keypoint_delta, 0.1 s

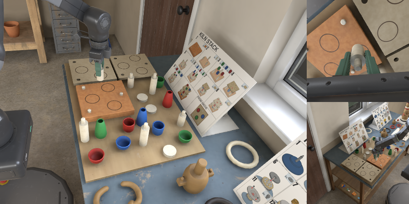R -153 595 838, 0 100 0, 13 0 99, 29. Base. Camera 724, 8 66 75, 99 -13 0

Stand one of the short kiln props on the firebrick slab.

R456511485499499506497499494
